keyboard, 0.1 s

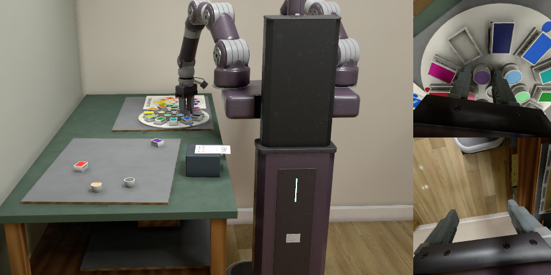R 294 560 2069, 0 100 0, -100 0 -4, 94. L -88 597 2112, -1 100 1, -61 0 -79, 40. Base. Camera 637, 0 32 95, 100 0 0

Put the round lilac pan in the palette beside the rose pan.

-
